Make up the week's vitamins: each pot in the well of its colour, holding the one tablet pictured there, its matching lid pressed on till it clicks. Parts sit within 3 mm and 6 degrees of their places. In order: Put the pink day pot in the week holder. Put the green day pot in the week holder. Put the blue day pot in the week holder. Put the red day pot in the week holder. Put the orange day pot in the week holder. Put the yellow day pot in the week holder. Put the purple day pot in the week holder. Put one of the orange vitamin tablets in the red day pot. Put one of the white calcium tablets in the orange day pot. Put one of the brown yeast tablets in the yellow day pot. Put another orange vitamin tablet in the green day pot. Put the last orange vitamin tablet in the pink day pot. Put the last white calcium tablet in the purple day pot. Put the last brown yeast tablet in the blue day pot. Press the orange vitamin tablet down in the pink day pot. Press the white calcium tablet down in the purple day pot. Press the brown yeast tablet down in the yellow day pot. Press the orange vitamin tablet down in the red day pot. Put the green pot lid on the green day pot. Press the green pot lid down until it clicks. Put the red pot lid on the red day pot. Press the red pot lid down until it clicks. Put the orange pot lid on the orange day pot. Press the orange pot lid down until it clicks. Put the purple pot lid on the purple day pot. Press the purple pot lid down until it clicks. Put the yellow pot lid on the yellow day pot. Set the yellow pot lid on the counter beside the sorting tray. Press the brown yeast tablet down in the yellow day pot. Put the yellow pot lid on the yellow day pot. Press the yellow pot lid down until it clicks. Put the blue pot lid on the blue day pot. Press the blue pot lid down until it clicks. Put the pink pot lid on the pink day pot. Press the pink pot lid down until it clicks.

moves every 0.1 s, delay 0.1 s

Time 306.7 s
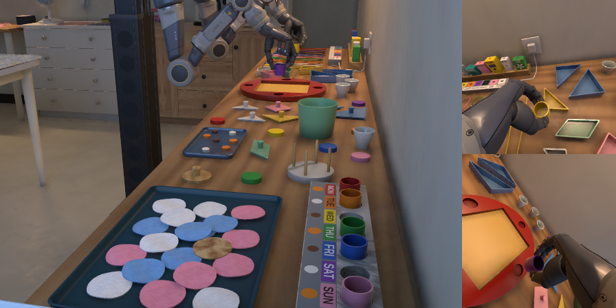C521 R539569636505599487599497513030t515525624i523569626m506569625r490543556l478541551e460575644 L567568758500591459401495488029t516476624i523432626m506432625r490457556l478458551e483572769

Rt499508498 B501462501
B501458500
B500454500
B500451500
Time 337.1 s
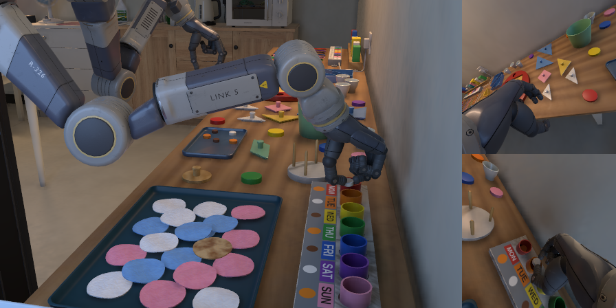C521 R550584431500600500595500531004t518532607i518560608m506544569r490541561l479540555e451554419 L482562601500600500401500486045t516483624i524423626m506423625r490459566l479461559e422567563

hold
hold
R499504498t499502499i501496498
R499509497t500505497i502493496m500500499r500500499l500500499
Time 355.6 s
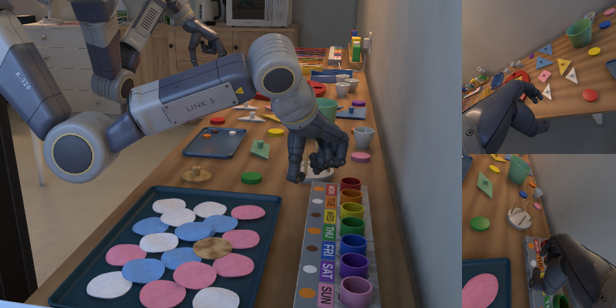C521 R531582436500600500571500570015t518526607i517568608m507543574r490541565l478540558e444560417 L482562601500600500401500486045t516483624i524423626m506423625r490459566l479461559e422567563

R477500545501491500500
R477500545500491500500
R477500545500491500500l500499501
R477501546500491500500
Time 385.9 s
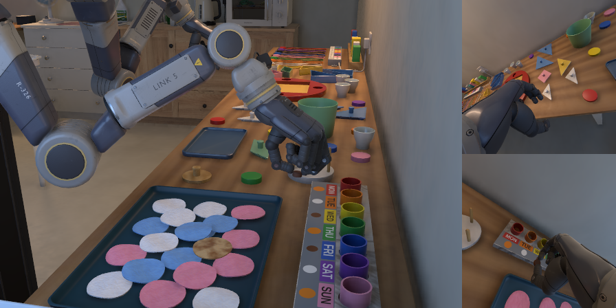C521 R528579428500600500593500464004t518532606i518558608m506544568r490541561l479540555e436566427 L482562601500600500401500486045t516483624i524423626m506423625r490459566l479461559e422567563

R517502453500517500500
R516504453500517500500
R515505456499517499500
R514506461499518499500
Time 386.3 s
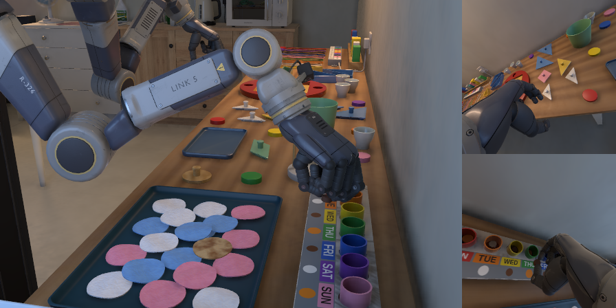C521 R535580407500600501581501441004t518532606i518558608m506544568r490541561l479540555e443562424 L482562601500600500401500486045t516483624i524423626m506423625r490459566l479461559e422567563

R510508470500517500500
R506510479500514500500
R502506490499509499500
R500501497499503499500
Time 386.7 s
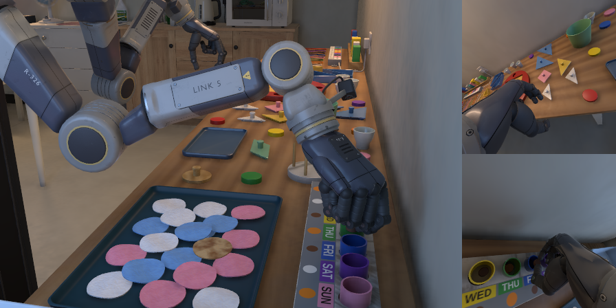C521 R540584393500600501564501423004t518532606i518558608m506544568r490541561l479540555e449557421 L482562601500600500401500486045t516483624i524423626m506423625r490459566l479461559e422567563

hold
hold
R499505500t500502499
R499510500t500504498i501496498m500500499r500501499l500500499
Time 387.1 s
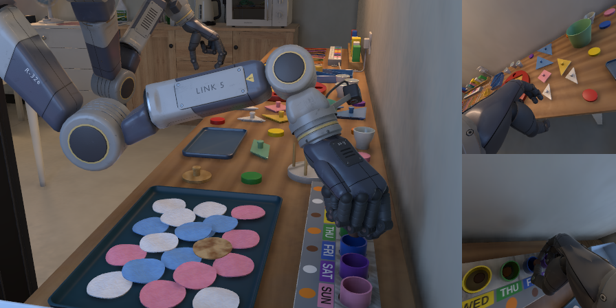C521 R541585392500600500562500421004t518532606i518558608m506544568r490541561l479540555e449557421 L482562601500600500401500486045t516483624i524423626m506423625r490459566l479461559e422567563

R499508500i501495498m500500497r500501498l500500498
R500504499t500503498i501496498m500500498r500500498
R500502498t500501499i500499499m500500501r500499500l500500501
R500502498t500499500i500501500r500499502
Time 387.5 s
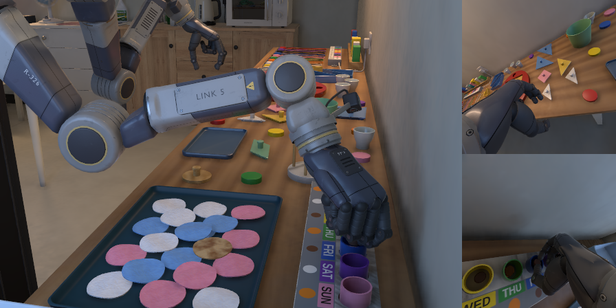C521 R541588392500600500562499421003t518533607i518558608m506544566r490542559l478540554e448557421 L482562601500600500401500486045t516483624i524423626m506423625r490459566l479461559e422567563

Rt500497500i500502500
R499500498t500495501i499504500
R498492496t500495502i499505501
R498484491t500495500i499508501m500500502r500500502l500500501
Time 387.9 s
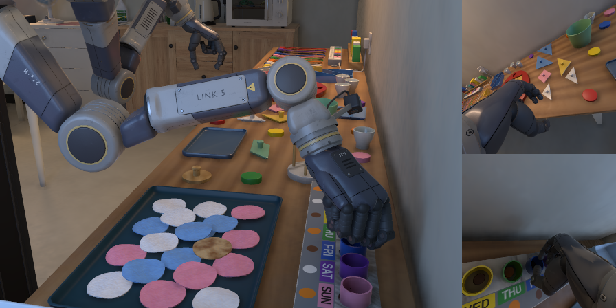C521 R541588392500600500562499421007t518530607i518560607m506544568r490541561l478540555e448557421 L482562601500600500401500486045t516483624i524423626m506423625r490459566l479461559e422567563

R496481478t500499499i500505500m500499504l500500502
R493484464m500500505r500500502
R492487456i500500499r500500502l500500502
R493489453m500500502r500500502
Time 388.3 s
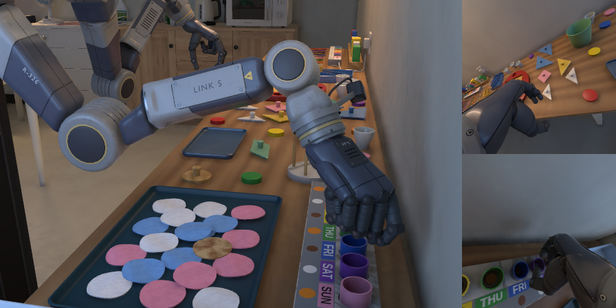C521 R540581383500600500562500421013t518527607i518567608m506543572r490541563l478540557e450556418 L482562601500600500401500486045t516483624i524423626m506423625r490459566l479461559e422567563

R493490452r500500502l501499502
R492492452
R492493454
R492495457
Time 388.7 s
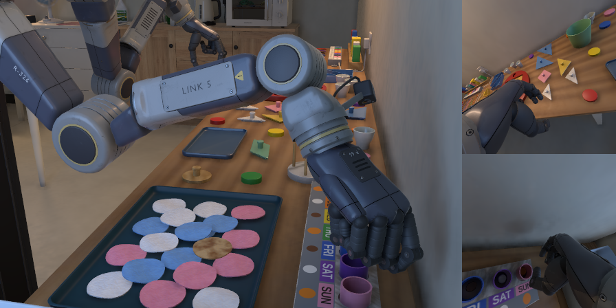C521 R537577361500600500562500421013t518527606i518567607m506543574r490540565l479539559e451552409 L482562601500600500401500486045t516483624i524423626m506423625r490459566l479461559e422567563

R494498466
R495501476
R497501488
hold
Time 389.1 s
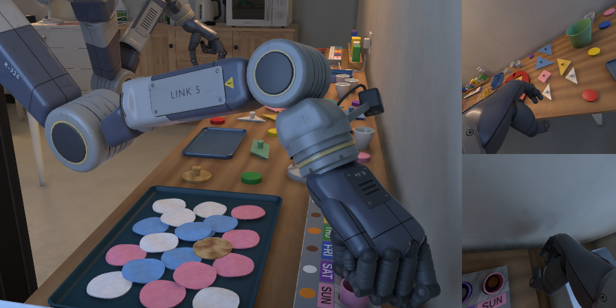C521 R534576346500600500562500421013t518527606i518567607m506543574r490540566l479539559e452549402 L482562601500600500401500486045t516483624i524423626m506423625r490459566l479461559e422567563

hold
hold
hold
R499486500
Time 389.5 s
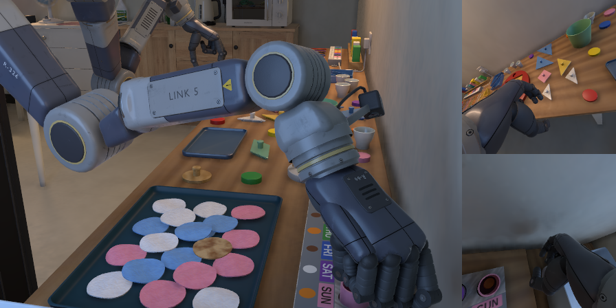C521 R534577345500600500562500421013t518527606i518567607m506543574r490540566l479539559e452549402 L482562601500600500401500486045t516483624i524423626m506423625r490459566l479461559e422567563

R498473500
R490474502
R482484504
R486493503
